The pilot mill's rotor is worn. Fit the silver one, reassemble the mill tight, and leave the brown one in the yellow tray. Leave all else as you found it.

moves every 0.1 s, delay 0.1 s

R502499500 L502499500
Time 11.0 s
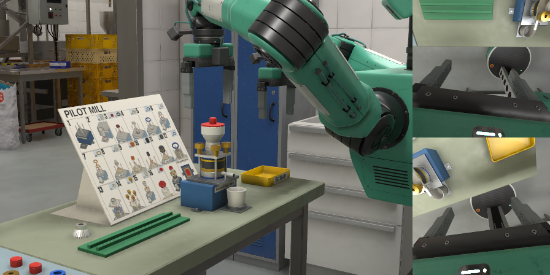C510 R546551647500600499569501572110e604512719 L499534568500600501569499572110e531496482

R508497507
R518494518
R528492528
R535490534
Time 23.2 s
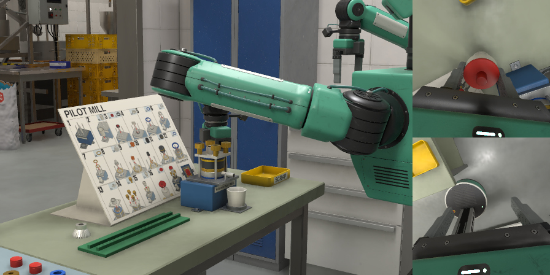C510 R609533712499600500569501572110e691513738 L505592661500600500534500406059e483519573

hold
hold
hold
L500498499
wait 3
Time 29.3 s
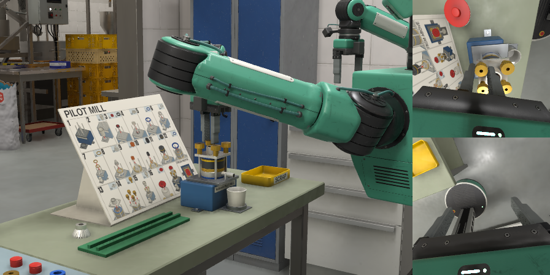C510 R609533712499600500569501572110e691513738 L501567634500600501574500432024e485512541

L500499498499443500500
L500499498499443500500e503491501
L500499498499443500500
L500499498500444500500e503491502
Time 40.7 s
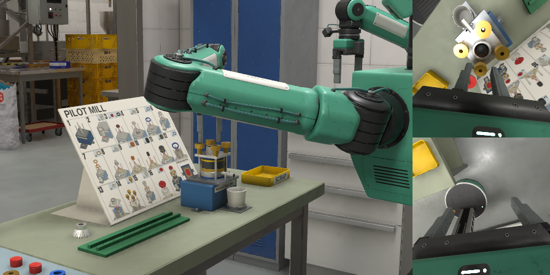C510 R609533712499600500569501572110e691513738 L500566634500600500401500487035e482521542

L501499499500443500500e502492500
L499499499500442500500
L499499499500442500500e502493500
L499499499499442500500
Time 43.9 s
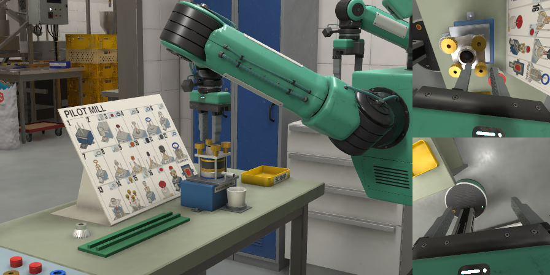C510 R609533712499600500569501572110e691513738 L500566634500600500442500581036e491496542

L501499499500558500500e494512501
L501500499500558500500
L501499499500558500500e495510501
L501499499500558500500
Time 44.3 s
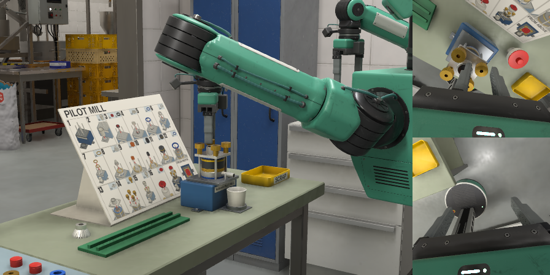C510 R609533712499600500569501572110e691513738 L500566633500600500536500593036e488503541

L501499499500558500500
L500500499500558500500e496509502
L500500499501559500500
L501499499500559500500
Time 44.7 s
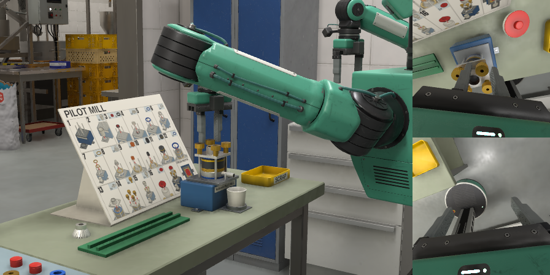C510 R609533712499600500569501572110e691513738 L500566634500600500591500542036e487506541

L501499499500558500500e496509502
L501499499500558500500
L501499499500558500500e497507502
L501500499500558500500
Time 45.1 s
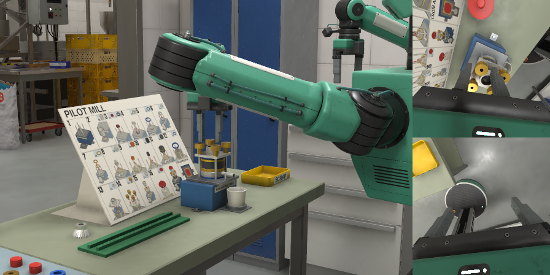C510 R609533712499600500569501572110e691513738 L500566633500600500590500456036e485510541

L500499499501558500500e498507502
L500499499501558500500
L501499500501558500500
L501500499500558500500e497508502
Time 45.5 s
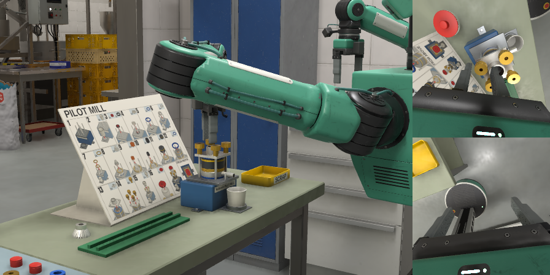C510 R609533712499600500569501572110e691513738 L500566633500600500513500401036e484515541

L501499499500558501500
L501499499501558501500e498507502
L501500499500558500500
L500499499500558500500e498506503
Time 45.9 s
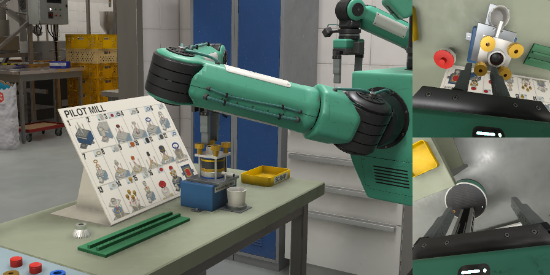C510 R609533712499600500569501572110e691513738 L500566633500600500441500420036e483517542

L500499500500558500500
L501499499501554500500e499505502
L501500499500534500500
L501499499500512500500
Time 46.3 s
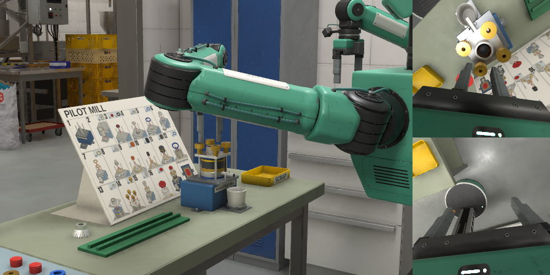C510 R609533712499600500569501572110e691513738 L500566633500600500401500487036e482520542

hold
L500499499
L500499499500496500464
L501499499500476500500
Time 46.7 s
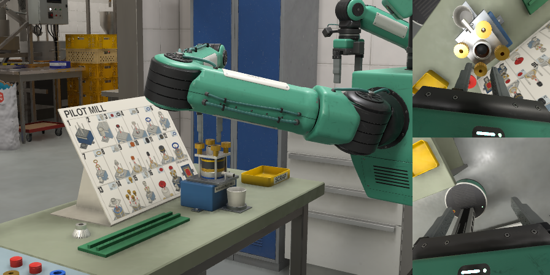C510 R609533712499600500569501572110e691513738 L500566633500600500400500491036e482520542

L501499499500454500500e501495499
L499499499500443500500
L499499499500441500500e502492501
L499499499500441500500
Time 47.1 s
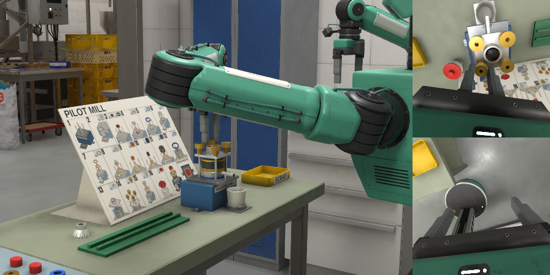C510 R609533712499600500569501572110e691513738 L501566633500600500428500431023e483519542

L499499499500442501500e502492501
L499499499499442500500
L499499499499441500500e503490502
L499499498499441501500
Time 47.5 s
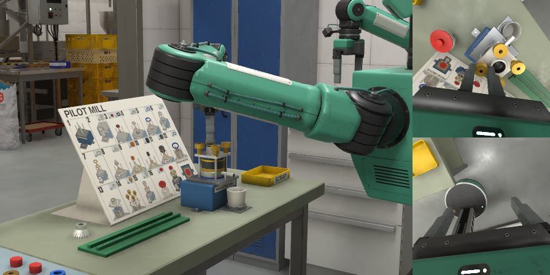C510 R609533713499600500569501572110e691513738 L501566634501600500507500400023e483516542

L499499498499442501500
L499499498499442500500e502492501
R500499498 L499499498499441500500
L499499498499441500500e503489502
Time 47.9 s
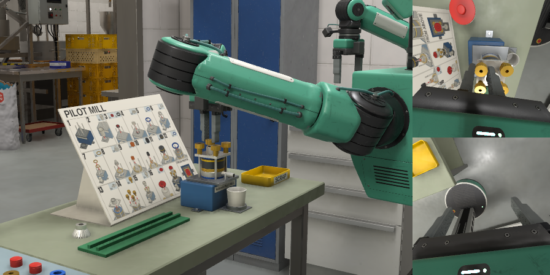C510 R609533713499600500569501572110e691513738 L501566634500600501581501442023e485512541

L499499498499442500500
L500499497499442499500e504490502
L500499497499441499500
L500499497499441499500e504490502
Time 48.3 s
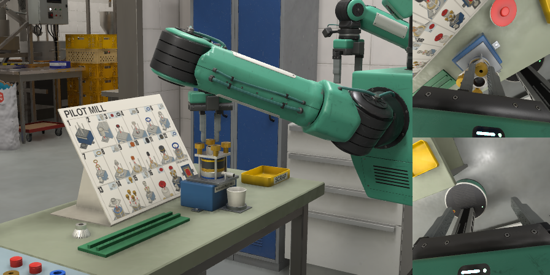C510 R609534713499600500569501572110e691513738 L500566634500600500597500526023e486508541

L500499497500442500500
L500499498500442500500e504489502
L500499498499441499500
L501499498499441499500e504490502
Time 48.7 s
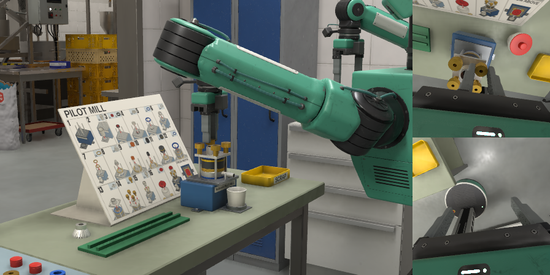C510 R609533712499600500569501572110e691513738 L500566634500600500542500591023e488504541

L501499498500442500500
L501499498499442500500e506486503
L501499498499442500500
L501499498499442500500e507486504
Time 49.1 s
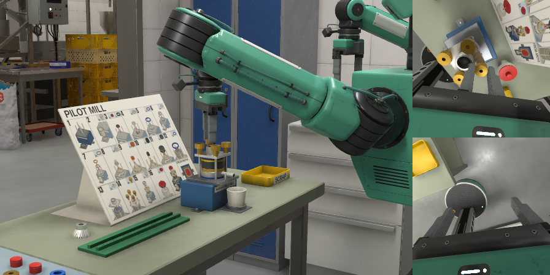C510 R609533712499600500569501572110e691513738 L500566634500600500447500585023e491497541

L501499498499446500500
L501499499499466500500
L500499499499488500500
L500499499500498500500
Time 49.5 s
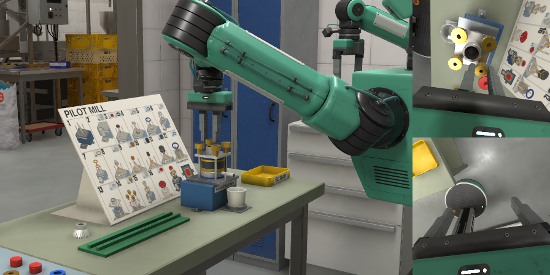C510 R609533712499600500569501572110e691513738 L500566633500600500412500547023e492494542

hold
L500499499500504500512
L500499499500523500500e497504502
L501500499500543500500
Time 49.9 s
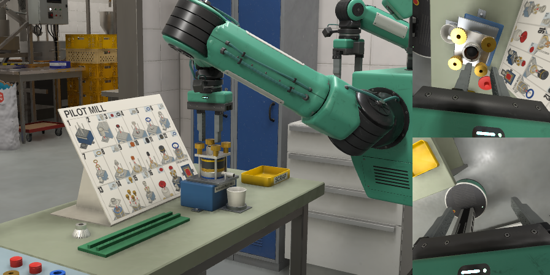C510 R609533712499600500569501572110e691513738 L500566634500600500415500552035e492494542

L501500499500552500500e494511501
L501500499500554500500
L501499499501555500500
L500499499500555500500e494511500
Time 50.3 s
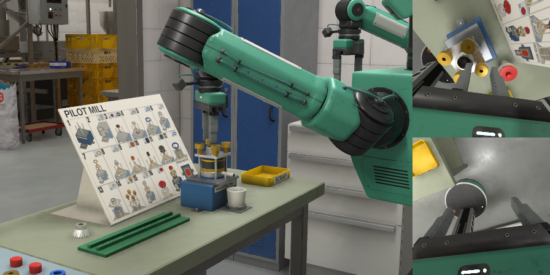C510 R609533712499600500569501572110e691513738 L500566634500600500476500597035e490499542

L500499499500554500500
L501499499500554500500e496509501
L501500499500554500500
L501499499500555500500e496509502
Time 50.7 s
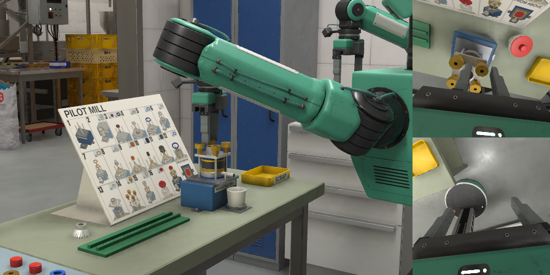C510 R609533712499600500569501572110e691513738 L500566633500600500563500577035e487505541

L501499499500555500500
L500499499500554500500e496508501
L500500499500554500500
L501499499501554500500e497508502
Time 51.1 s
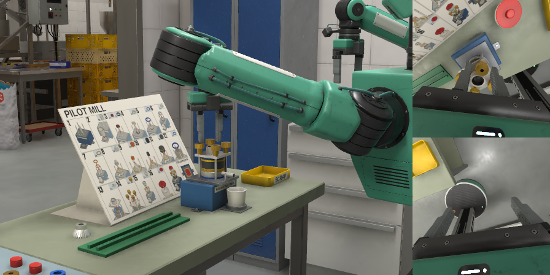C510 R609533712499600500569501572110e691513738 L500566633500600500599500516035e486508541

L501499499500554500500
L501499499500554500500
L501500500500555500500e497508502
L500499499501555500500
